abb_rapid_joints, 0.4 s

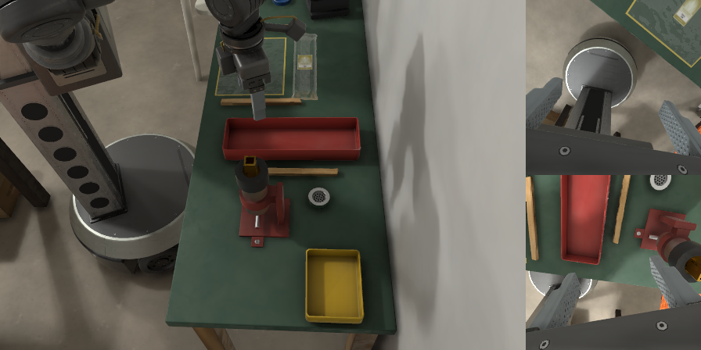R joints -3 134 9 114 -72 41 126, 366 -499 1031, 0 0 -100, 0 -100 0, 80. L joints 137 -1 -87 114 -68 42 -145, 315 -28 1031, 0 0 -100, 0 -100 0, 110. Torso joints 581. Base. Camera 239 -1069 1618, 13 56 -82, 94 -32 -7
T_ROB_R: MoveAbsJ [-3.0,134.2,8.6,113.9,-71.9,41.3,125.5], vmax, fine, tool0;
T_ROB_R: g_MoveTo 80.4;
T_ROB_L: MoveAbsJ [136.5,-0.7,-87.2,114.4,-68.0,42.2,-145.0], vmax, fine, tool0;
T_ROB_L: g_MoveTo 110.0;
Set_torso [580.6];
Set_base [0.0,0.0,0.0];

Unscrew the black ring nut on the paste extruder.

T_ROB_R: MoveAbsJ [4.0,134.1,-7.6,106.0,-73.2,41.4,107.7], vmax, fine, tool0;
T_ROB_R: g_MoveTo 80.0;
T_ROB_L: MoveAbsJ [136.4,-0.8,-87.3,114.4,-67.9,42.1,-145.0], vmax, fine, tool0;
Set_torso [581.5];
Set_base [0.1,0.0,0.0];
